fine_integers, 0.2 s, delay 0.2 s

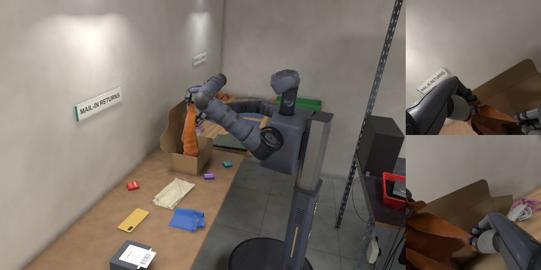R 597 -18 1083, 42 71 -57, 87 -50 2, 0, tips 15 44 124, 23 52 126, 2 46 126, -12 47 122, -28 49 109. L 587 41 1222, 32 12 -94, -88 -33 -34, 0, tips 13 -37 125, 21 -50 125, 4 -49 126, -13 -47 122, -28 -49 109. Base. Camera -299 1369 1742, 47 -78 -41, -85 -52 3
59718,-1775,108281,-21114,-12374,-11127,0,1521,4450,12390,2279,5163,12609,237,4629,12551,-1236,4684,12166,-2782,4912,10894,58654,4120,122224,-23361,16133,-2806,0,1343,-3716,12499,2126,-4980,12549,361,-4879,12579,-1252,-4684,12156,-2799,-4914,10930,0,0,0

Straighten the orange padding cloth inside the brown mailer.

59760,-3152,109210,-19810,-14422,-9573,49,1907,7402,10845,1888,3167,11697,477,3775,12063,-1237,4691,12171,-2745,4955,10887,58306,4851,122188,-21853,18374,-3275,0,1904,-7052,10950,1885,-3061,11678,474,-4023,12056,-1233,-4749,12113,-2788,-4934,10928,0,0,4
